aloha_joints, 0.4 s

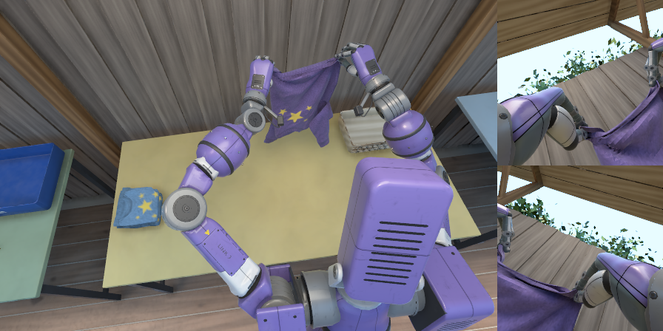R joints 97 30 -36 92 28 -41 31, 694 -109 1383, 85 31 -42, 39 14 91, 0, tips 14 41 124, 22 50 126, 2 50 126, -12 47 121. L joints 152 40 -120 92 -6 -28 123, 694 107 1382, 85 -31 -42, -39 14 -91, 0, tips 14 -35 122, 21 -48 125, 5 -39 121, -13 -47 122. Torso joints 458. Base. Camera 37 216 1943, 49 0 -87, -11 -99 -6
[2.648, 0.699, -2.102, 1.607, -0.103, -0.494, 2.145, 0.00, 0.014, -0.035, 0.122, 0.021, -0.048, 0.125, 0.005, -0.039, 0.121, -0.013, -0.047, 0.122, 1.697, 0.528, -0.628, 1.603, 0.491, -0.707, 0.533, 0.00, 0.014, 0.041, 0.124, 0.022, 0.050, 0.126, 0.002, 0.050, 0.126, -0.012, 0.047, 0.121, 0.458, 0.000, 0.000, 0.000]

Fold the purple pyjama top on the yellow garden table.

[2.648, 0.699, -2.102, 1.607, -0.103, -0.494, 2.145, 0.00, 0.019, -0.061, 0.111, 0.019, -0.028, 0.115, 0.005, -0.036, 0.120, -0.013, -0.047, 0.122, 1.696, 0.528, -0.628, 1.603, 0.490, -0.707, 0.533, 0.00, 0.019, 0.074, 0.106, 0.018, 0.028, 0.114, 0.005, 0.039, 0.119, -0.012, 0.047, 0.121, 0.458, 0.000, 0.000, 0.000]
